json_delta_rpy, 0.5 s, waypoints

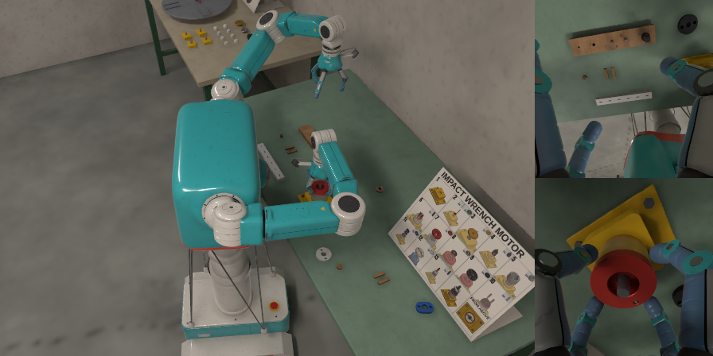R 346 27 101, 0 -1 -100, 83 56 0, 64, tips 0 -39 123, 39 0 123, 0 39 123, -39 0 123. L 401 298 332, 0 -1 -100, 82 -57 1, 77, tips 0 50 123, 93 0 112, 0 -41 121, -96 0 109. Base. Camera 105 -1058 1329, 4 68 -73, 100 -7 -2

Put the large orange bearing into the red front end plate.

{"right": {"position": {"x": 0.2, "y": -0.4, "z": 0.1}, "rotation": {"roll": 0.3, "pitch": -0.1, "yaw": 0.6}, "grip": 0.52, "thumb": {"thumb_x": 0.0, "thumb_y": -0.3, "thumb_z": 0.0}, "middle": {"middle_x": 0.0, "middle_y": 0.7, "middle_z": 0.0}}, "left": {"position": {"x": 0.9, "y": 0.0, "z": -0.5}, "rotation": {"roll": -0.5, "pitch": -0.3, "yaw": 0.2}, "grip": 0.37, "thumb": {"thumb_x": 0.0, "thumb_y": -18.7, "thumb_z": -10.1}, "index": {"index_x": 3.1, "index_y": 0.0, "index_z": -3.0}, "middle": {"middle_x": 0.0, "middle_y": 13.5, "middle_z": -9.7}, "ring": {"ring_x": 0.5, "ring_y": 0.0, "ring_z": 0.7}}, "base": {"forward": 0.0, "left": 0.0, "turn_left": 0.1}}
